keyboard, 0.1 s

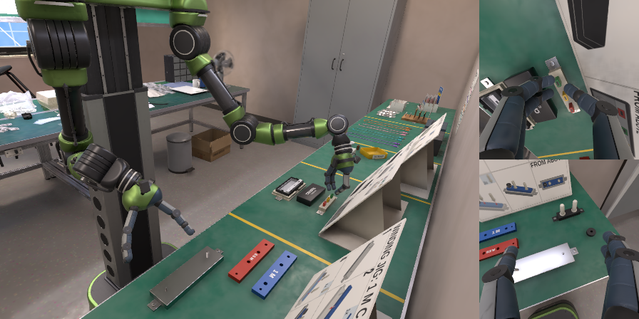R -160 451 504, 47 65 -60, -80 1 -61, 126, tips 0 -75 146, 12 74 147, -12 74 147. L 382 539 919, -6 100 4, 39 6 -92, 14, tips 0 16 145, 12 -15 146, -12 -15 146. Base. Camera 596, 2 43 90, 100 -5 0

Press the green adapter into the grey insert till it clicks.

L> a1 f6
